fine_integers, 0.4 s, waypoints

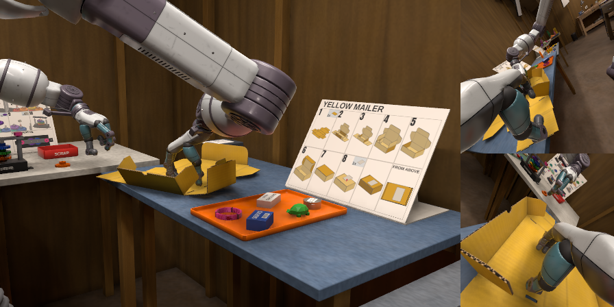R 652 -45 23, 15 1 -99, 1 100 1, 79, tips 21 7 153, 28 106 154, 6 107 154. L 580 246 84, 0 -35 -94, 1 94 -35, 29, tips 24 -24 133, 25 -92 135, 9 -54 93. Base. Camera -427 -907 362, 83 53 -19, 54 -84 0
65223,-4479,2335,183,29925,181,7899,2060,740,15317,2836,10628,15431,600,10731,15400,58044,24603,8377,164,30870,-5541,2902,2436,-2393,13318,2466,-9224,13482,860,-5447,9307,0,0,0

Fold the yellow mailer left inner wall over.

65166,-4732,660,132,29971,14,7868,2174,834,15272,2950,10748,15476,601,10755,15403,58410,24955,5232,156,30914,-5440,2996,2443,-2300,13308,2430,-9264,13510,861,-5404,9305,5,10,-1
